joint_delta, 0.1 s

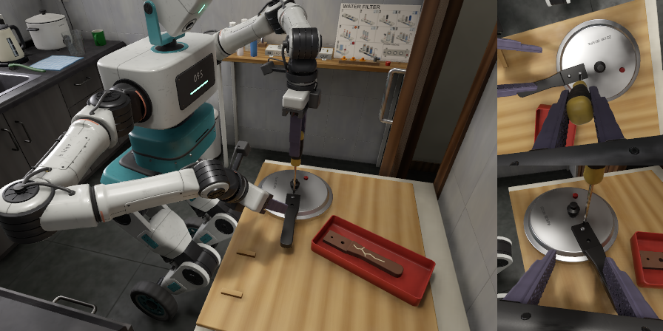R joints 83 77 -90 124 -72 45 -34, 418 -164 109, 24 66 -71, 94 -34 0, 71. L joints 118 -3 -101 68 -60 89 68, 454 -67 220, 0 0 -100, 0 100 0, 29. Torso joints 201. Base. Camera 619 -764 686, -32 74 -59, 93 38 -3

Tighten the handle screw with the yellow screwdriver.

L499500499501499499501472 B500500500
